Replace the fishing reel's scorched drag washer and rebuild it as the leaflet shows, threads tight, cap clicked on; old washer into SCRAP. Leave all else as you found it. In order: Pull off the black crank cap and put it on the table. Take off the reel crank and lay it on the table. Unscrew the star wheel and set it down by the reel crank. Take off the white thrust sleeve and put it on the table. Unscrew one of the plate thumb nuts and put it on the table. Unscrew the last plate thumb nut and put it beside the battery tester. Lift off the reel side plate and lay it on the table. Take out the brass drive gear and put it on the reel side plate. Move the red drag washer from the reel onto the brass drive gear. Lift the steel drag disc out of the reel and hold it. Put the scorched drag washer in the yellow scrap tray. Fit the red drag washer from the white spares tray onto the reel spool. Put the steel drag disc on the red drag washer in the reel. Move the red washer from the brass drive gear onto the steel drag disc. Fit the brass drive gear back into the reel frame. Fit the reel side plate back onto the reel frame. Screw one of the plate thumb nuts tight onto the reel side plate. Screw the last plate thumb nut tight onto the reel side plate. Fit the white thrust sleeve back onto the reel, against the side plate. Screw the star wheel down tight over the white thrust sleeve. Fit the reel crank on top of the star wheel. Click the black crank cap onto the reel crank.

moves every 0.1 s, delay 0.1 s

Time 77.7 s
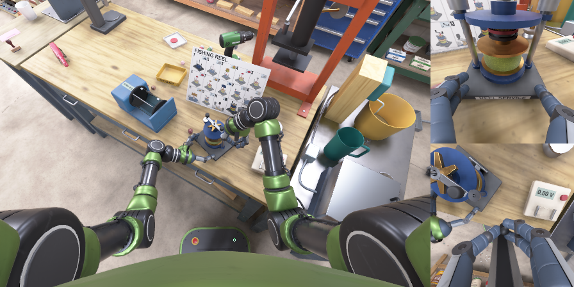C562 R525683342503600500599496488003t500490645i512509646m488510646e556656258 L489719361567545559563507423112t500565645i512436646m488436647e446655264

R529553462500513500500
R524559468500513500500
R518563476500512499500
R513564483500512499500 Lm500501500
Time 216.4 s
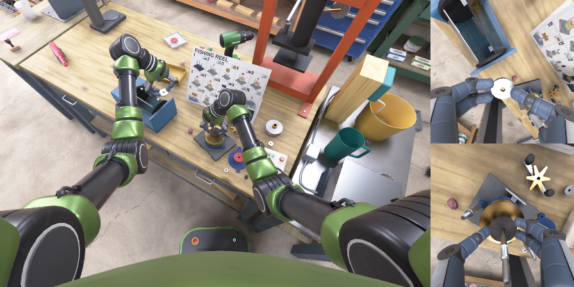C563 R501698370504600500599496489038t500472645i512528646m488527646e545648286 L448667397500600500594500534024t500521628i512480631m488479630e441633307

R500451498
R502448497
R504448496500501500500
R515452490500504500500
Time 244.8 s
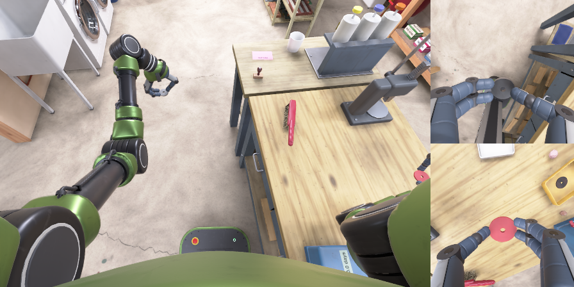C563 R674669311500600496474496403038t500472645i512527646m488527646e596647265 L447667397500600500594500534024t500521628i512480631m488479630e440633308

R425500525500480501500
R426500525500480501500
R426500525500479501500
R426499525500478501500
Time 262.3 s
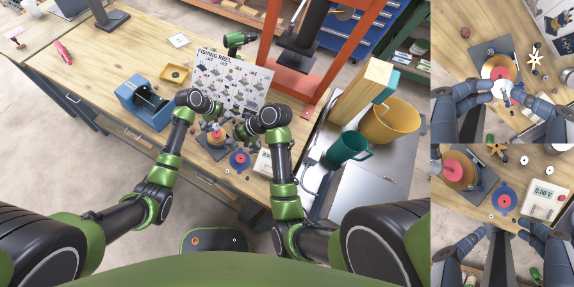C563 R528680339500600500600500496054t500464645i512535647m488534646e557656259 L503691370511599503595489530024t500521628i512480631m488479631e457650280

L501526499498500508500
L501526499498500507500
L500520499499500505500
L500514499
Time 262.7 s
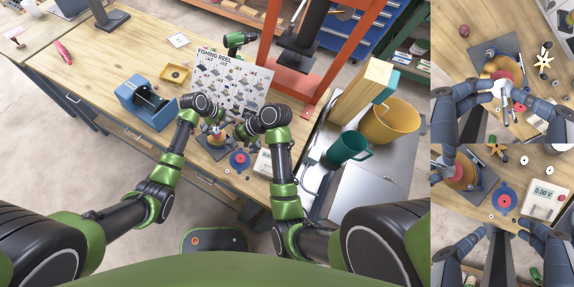C563 R528680339500600500600500496054t500464645i512535647m488534646e557656259 L503699370503600501595497530024t500521628i512480631m488479631e459649281

hold
L500503499
hold
hold
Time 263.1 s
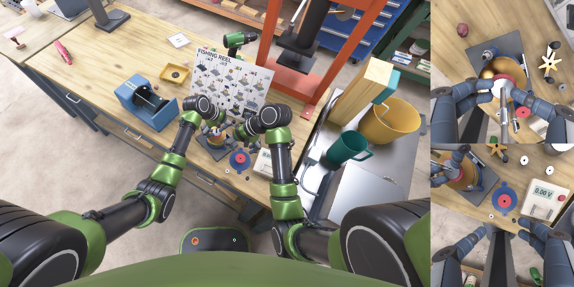C563 R528680339500600500600500496054t500464645i512535647m488534646e557656259 L503702370502600501595498530024t500521628i512480631m488479631e459649282

hold
R501512502t500498500i500502500m500502500
R502526505500500499500
R504545510500500498500
R506557513
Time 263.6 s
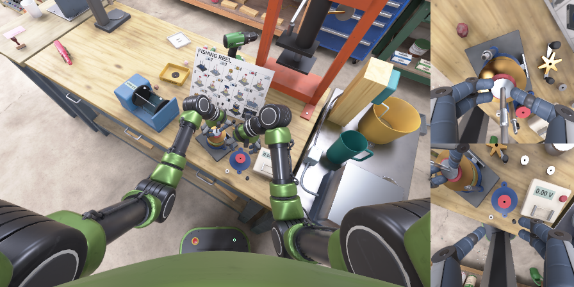C563 R529683340500600500600500496056t500463645i512536647m488535646e557656258 L503702370502600501595498530024t500521628i512480631m488479631e459649282

R506562513500500498500
R505559511500500498500
R504549508
R502537504
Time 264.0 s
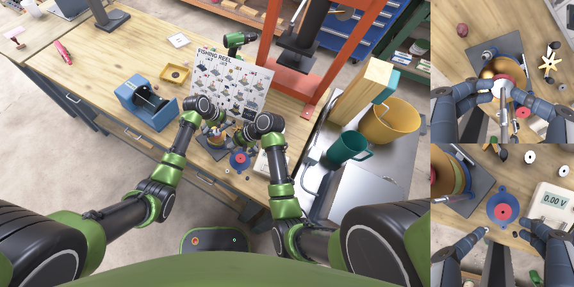C563 R530703345503600499600497496057t500462645i512536647m488536646e557656259 L503702370502600501595498530024t500521628i512480631m488479631e459649282

R501522501501500499500
hold
hold
hold
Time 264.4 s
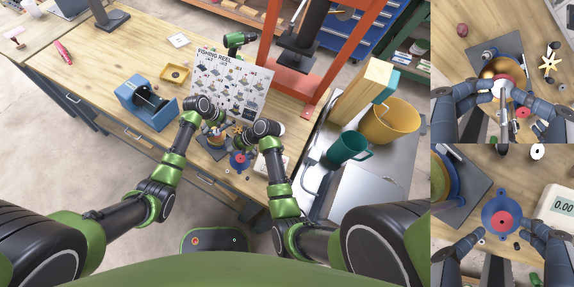C563 R531711345504600500600496496057t500462645i512536647m488536646e557656259 L503702370502600501595498530024t500521628i512480631m488479631e459649282

hold
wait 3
R500508500
R500516500
R500521500
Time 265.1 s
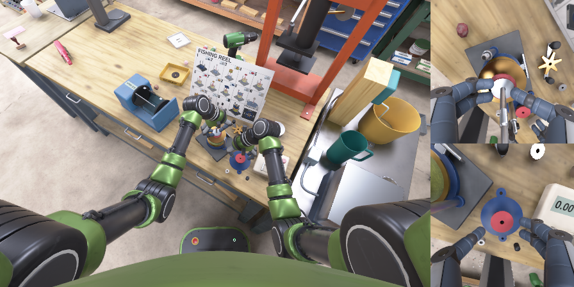C563 R531712346504600500600496496057t500462645i512536647m488536646e557656259 L503702370502600501595498530024t500521628i512480631m488479631e459649282

R500519500
R499513499
hold
R499502499
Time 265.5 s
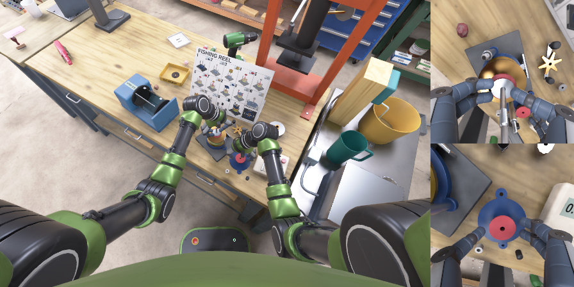C563 R531718346504600500600496496057t500462645i512536647m488536646e557656259 L503702370502600501595498530024t500521628i512480631m488479631e459649282

hold
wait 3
Rt500508500i500492500m500492500
R500500499t500512500i500488500m500488500
Rt500505500i500497500m500497500 Lm500507497
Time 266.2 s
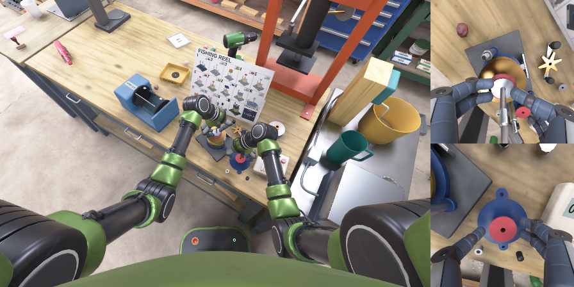C563 R531718346504600500600496496054t500464645i512535647m488535646e557656259 L503702370502600501595498530024t500521628i512480631m488479631e459649282

Rt500505499i500496499m500497500
Rt500509497i500493498m500493498
Rt500515496i500488497m500487497
hold
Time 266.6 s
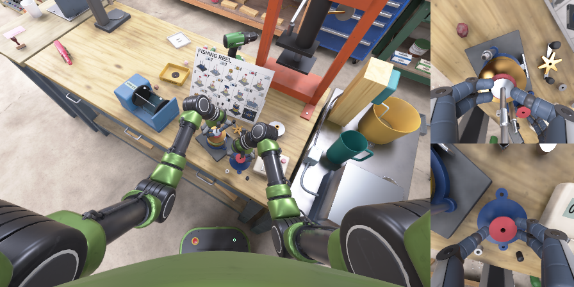C563 R531718346504600500600496496040t500472644i512528646m488528646e557656259 L503702370502600501595498530024t500521628i512480631m488479631e459649282

Ri500488498m500488498
hold
hold
R500498499m500488497
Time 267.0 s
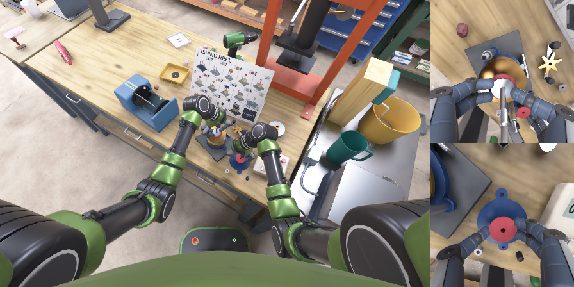C563 R531718346504600500600496496038t500472644i512527646m488528646e557656259 L503702370502600501595498530024t500521628i512480631m488479631e459649282

R500496499
R500495499
hold
hold
